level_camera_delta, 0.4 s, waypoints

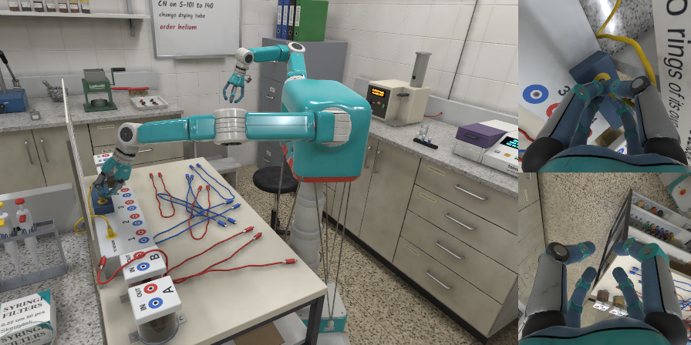R -122 404 1641, -29 96 -3, 9 0 -100, 34, tips 0 -24 124, 24 0 123, 0 24 123, -24 0 123. L -449 522 877, -48 86 -15, -54 -43 -72, 2, tips 0 9 120, 1 0 121, 0 -6 122, -18 0 123. Base. Camera 649, 2 44 90, 100 -4 0

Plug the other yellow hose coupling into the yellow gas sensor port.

R500500500500500500501i500500500m500500500r500500500 L501520499504500497498t500473475i462500450m500541450r544500455 B500500500
